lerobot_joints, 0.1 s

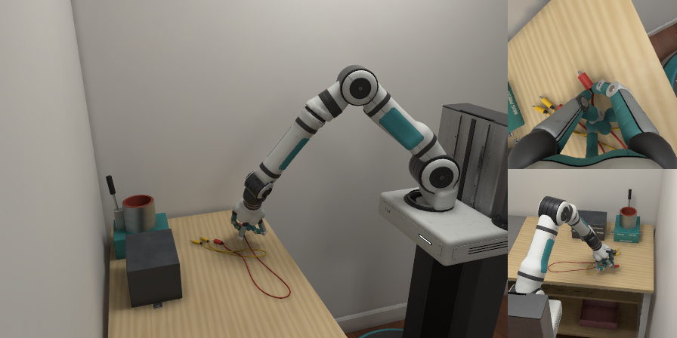R joints 18 38 105 -54 35 -70, 575 -287 44, 7 -51 -86, -11 85 -52, 39, tips 0 28 100, 11 -2 147, 16 22 108, -16 21 108, -10 -2 146. Torso joints 642. Base. Camera 906 969 773, -26 -89 -37, -96 28 -1
{"j1.pos": 17.8, "j2.pos": 38.2, "j3.pos": 105.2, "j4.pos": -54.4, "j5.pos": 34.9, "j6.pos": -70.1, "grip.pos": 24, "thumb_x.pos": 0.0, "thumb_y.pos": 28.1, "thumb_z.pos": 100.0, "index_x.pos": 10.8, "index_y.pos": -2.4, "index_z.pos": 147.0, "middle_x.pos": 16.1, "middle_y.pos": 21.6, "middle_z.pos": 108.4, "ring_x.pos": -16.0, "ring_y.pos": 21.4, "ring_z.pos": 108.3, "little_x.pos": -10.0, "little_y.pos": -1.5, "little_z.pos": 146.3, "t1.pos": 641.8, "forward.pos": 0.0, "left.pos": 0.0, "turn_left.pos": 0.0}

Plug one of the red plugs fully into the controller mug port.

{"j1.pos": 17.8, "j2.pos": 38.1, "j3.pos": 105.1, "j4.pos": -54.1, "j5.pos": 35.1, "j6.pos": -70.5, "grip.pos": 24, "thumb_x.pos": 0.0, "thumb_y.pos": 27.9, "thumb_z.pos": 99.5, "index_x.pos": 3.0, "index_y.pos": -1.4, "index_z.pos": 143.1, "middle_x.pos": 16.0, "middle_y.pos": 21.9, "middle_z.pos": 108.8, "ring_x.pos": -16.0, "ring_y.pos": 21.6, "ring_z.pos": 108.8, "little_x.pos": -2.4, "little_y.pos": -0.8, "little_z.pos": 142.4, "t1.pos": 641.7, "forward.pos": 0.0, "left.pos": 0.0, "turn_left.pos": 0.0}
